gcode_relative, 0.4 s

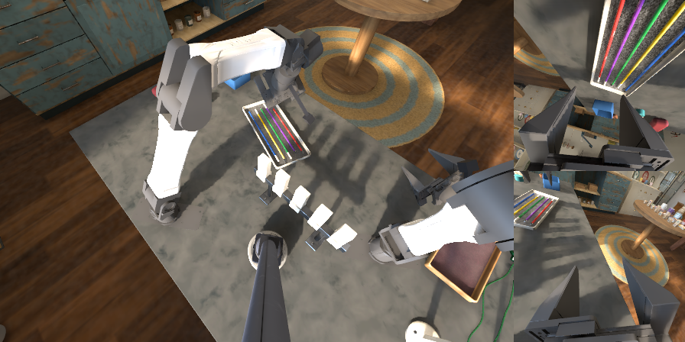R 280 -360 122, 84 42 -35, 55 -69 48, 75. L 448 23 101, 50 17 -85, -56 81 -17, 75. Camera -96 11 627, 47 8 -88, 17 -99 0

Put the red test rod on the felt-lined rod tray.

M2
